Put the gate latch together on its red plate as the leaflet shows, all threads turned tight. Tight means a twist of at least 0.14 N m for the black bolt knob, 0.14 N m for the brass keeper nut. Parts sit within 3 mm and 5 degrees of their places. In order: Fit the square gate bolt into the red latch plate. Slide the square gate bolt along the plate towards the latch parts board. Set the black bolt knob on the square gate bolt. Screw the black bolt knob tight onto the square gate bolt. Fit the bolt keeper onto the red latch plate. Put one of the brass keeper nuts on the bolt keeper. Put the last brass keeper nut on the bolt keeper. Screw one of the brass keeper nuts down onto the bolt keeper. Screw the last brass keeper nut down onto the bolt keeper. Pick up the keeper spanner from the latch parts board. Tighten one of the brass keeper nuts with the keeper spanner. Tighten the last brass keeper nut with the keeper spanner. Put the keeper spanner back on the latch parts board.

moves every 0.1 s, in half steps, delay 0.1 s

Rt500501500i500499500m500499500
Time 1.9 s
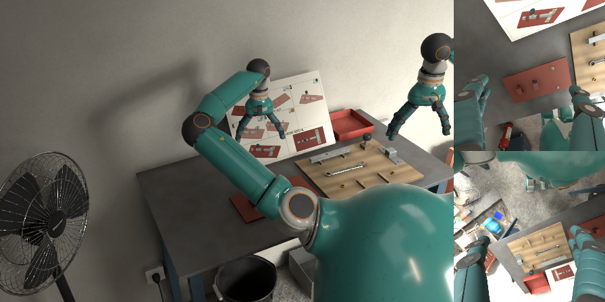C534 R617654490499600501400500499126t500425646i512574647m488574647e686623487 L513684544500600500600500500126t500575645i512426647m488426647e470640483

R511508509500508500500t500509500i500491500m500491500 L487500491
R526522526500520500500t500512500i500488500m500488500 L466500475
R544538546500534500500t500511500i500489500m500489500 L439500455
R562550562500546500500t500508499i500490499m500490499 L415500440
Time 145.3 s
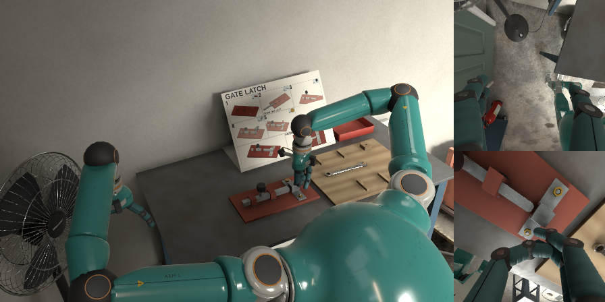C534 R544721522500600500550500586000t500521616i512515647m488515647e617648528 L420684437500600501586500551126t500575645i512426647m488426647e429653367

R500500500t500500501
R499496502500474500500t500500502
R498488503500426500500
R497484508497394501500t500500503e502502501
R495484516497384501500e499502502
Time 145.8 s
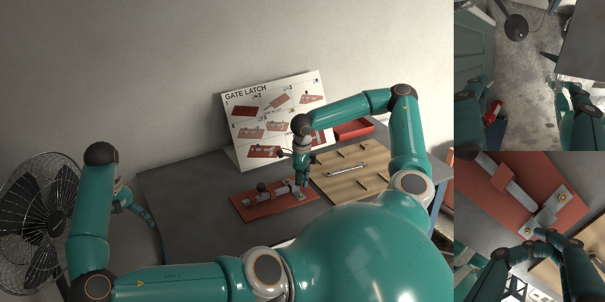C534 R543720523500600500527500596000t500521617i512515647m488515647e617649528 L421684437500600501586500551126t500575645i512426647m488426647e429653367

R491488521499380502500t500499504e495508504
R491496521499380502500t500499503e491514506
R491498521500380500500t500499500e493516507
R491498521500382500500t500500499e491512506
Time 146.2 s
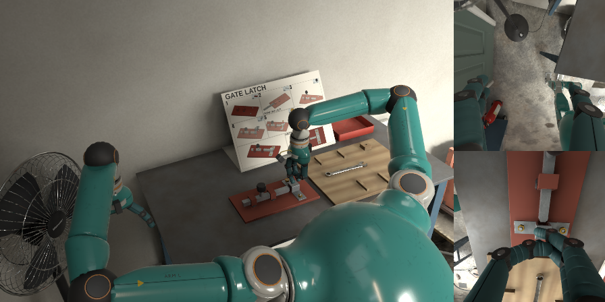C534 R542718526500600500443500582000t500521619i512515647m488515647e616651529 L421684437500600501586500551126t500575645i512426647m488426647e429653367

R490500522499382502500i500499500e494512506
R490500522499380502500e491514506
R491500521500380500500t500501497e491514506
R491498521499380502500e492510504
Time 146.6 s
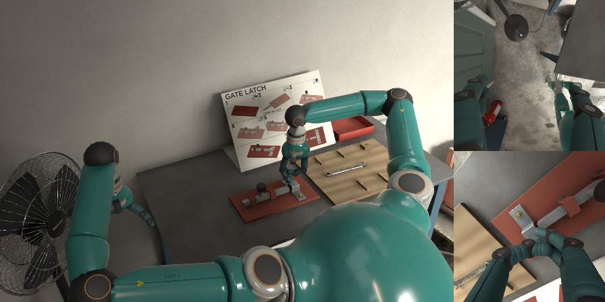C534 R540717532500600500400500497000t500520618i512516647m488515647e614654530 L421684437500600501586500551126t500575645i512426647m488426647e429653367

R492498523499380502500
R490498522499382502500
R491500521500382500500
R491500521500380500500e488508504
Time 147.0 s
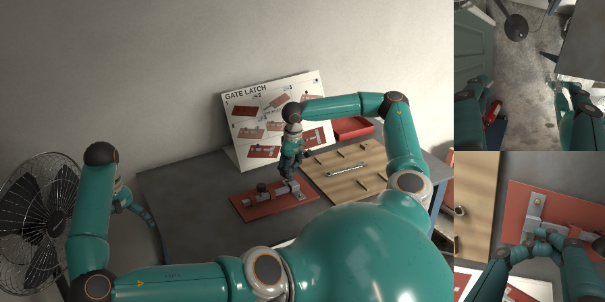C534 R537717536500600499439499421000t500520616i512515647m488515647e612658532 L421683437500600501586500551126t500575645i512426647m488426647e429653367

R493502522500380500500e493506503
R491506521499382502500t500500501e489514505
R493514517499382502500e491520506
R495518511499382502500e498514503
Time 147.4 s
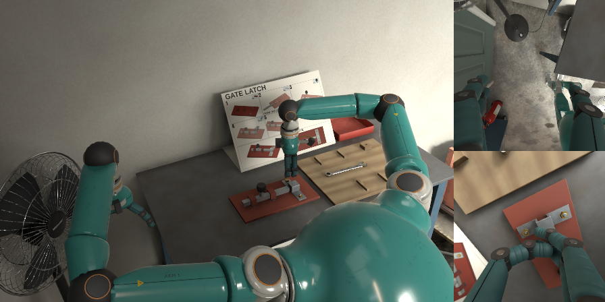C534 R536718541500600499523499403000t500521616i512515647m488515647e610660533 L421684437500600501586500551126t500575645i512426647m488426647e429653367

R499516504499406502500t500500502
R500508500500454500500
R500500500t500500503
hold
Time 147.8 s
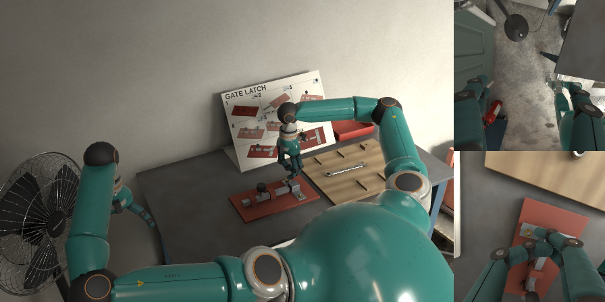C534 R535720542500600500569499428000t500521617i512515647m488515647e610662533 L421683437500600501586500551126t500575645i512426647m488426647e429653367

R500500500500500500500t500500499
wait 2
R494504506
R488506511502504501500t500500501
R487508513t500500501
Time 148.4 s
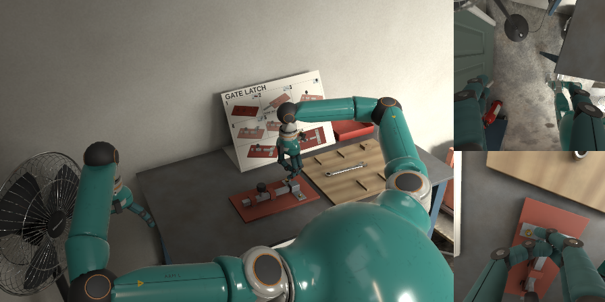C534 R535720542500600500569500428000t500520617i512516647m488515647e609662533 L421683437500600501586500551126t500575645i512426647m488426647e429653367

R488508511500504500500t500501498
R493510507500504500500t500501497
R498510503500504500500
R500518500
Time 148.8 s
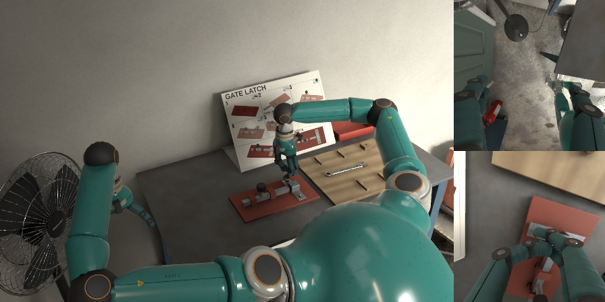C534 R532723544500600500567500426000t500520617i512516647m488515647e607664534 L420684437500600501586500551126t500575645i512426647m488426647e429653367

R502524501500508500500
R505518503500548500500
R510512507500590500500t500501500e508494498
R513512506501610498500t500500501
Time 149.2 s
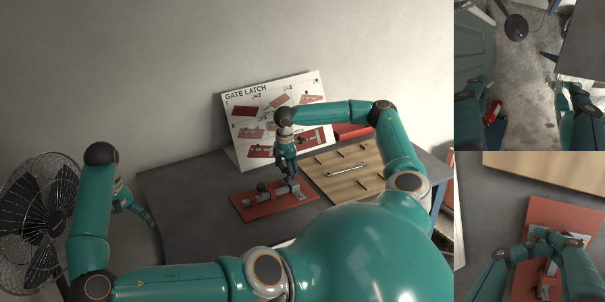C534 R533725545500600500555500416000t500520616i512515646m488514646e607665534 L421683437500600501586500551126t500575645i512426647m488426647e429653367

R515512503501614498500
R516512501501614498500t500500502i500500501m500501501
R516510498501616498500e516494498
R515510495501616498500t500500503i500501502e512490496
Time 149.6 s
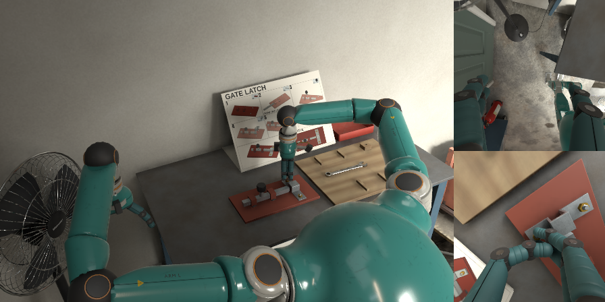C534 R536725545499600500466499406000t500521617i512514646m488514646e610662533 L421684437500600501586500551126t500575645i512426647m488426647e429652367

R514512493501616498500e509490497 Le501500498
R511512491501616498500e509492497
R508512488499614497500e504494498
R506512487499614497500t500500499i500501500m500499500e501494498
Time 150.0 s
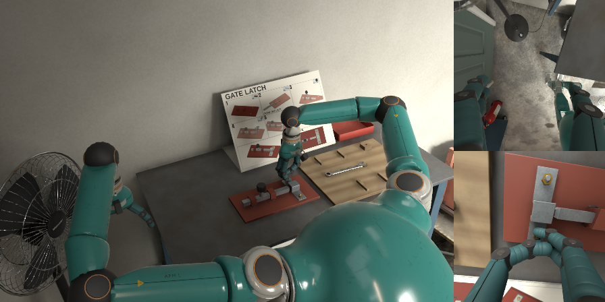C534 R538725543499600500407499463000t500521619i512514647m488515647e613660532 L421684437500600501586500551126t500575645i512426647m488426647e429653367

R504512486501616496500t500500499i500502500e501494498
R500512486501616496500i500503500e494490498
R497510486499616497500i500503501m500500501
R494510487499614497500t500501497m500501501
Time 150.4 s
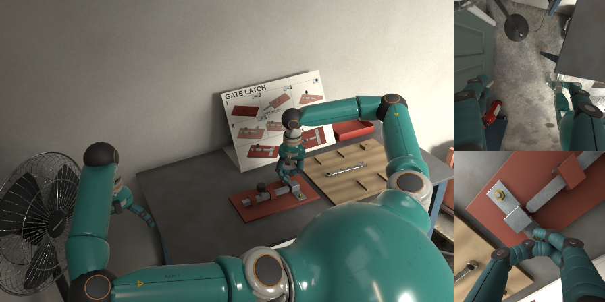C534 R538725540499600501411499546000t500520618i512514646m488514646e612658532 L420684437500600501586500551126t500575645i512426647m488426647e429653367

R493510488499614497500t500501496i500504502m500502502
R489510491498616499500e488492500
R487510494498614499500e481490500
R487512498498616499500e478492500
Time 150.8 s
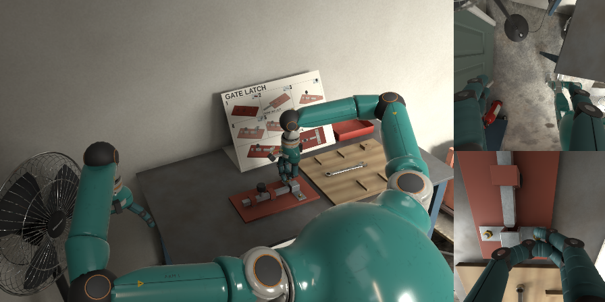C534 R536725538499600501475499597000t500520616i512515646m488515647e609656531 L421683437500600501586500551126t500575645i512426647m488426647e429653367

R487512501498616499500e481492500
R488512504498614499500
R488512507498614499500
R490512508498614499500
